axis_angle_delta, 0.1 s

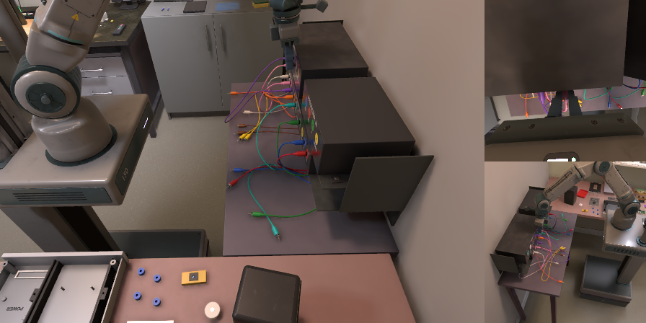R 582 256 1028, 11 0 -99, 2 -100 0, 11. Base. Camera 476 -540 1427, -4 71 -70, 100 1 -4

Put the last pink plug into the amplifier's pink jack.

position: 1.1 0.1 0.0; rotation: 0.30 -0.95 0.08 0.8; gripper: 0.0
base: 0.0 0.0 0.0
